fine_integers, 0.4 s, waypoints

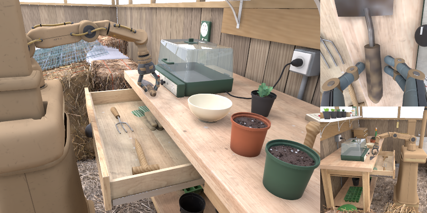R 102 -478 176, -2 -19 -98, -12 -97 19, 31, tips 0 -21 121, 10 24 123, -10 24 123. Camera -866 -166 514, 86 -32 -39, -34 -94 2
10245,-47813,17585,29425,-1753,-130,3053,0,-2138,12085,967,2354,12314,-967,2356,12314

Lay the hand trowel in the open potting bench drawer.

10346,-47710,17284,29435,-1760,-132,562,0,-1574,12051,967,1700,12214,-967,1703,12214
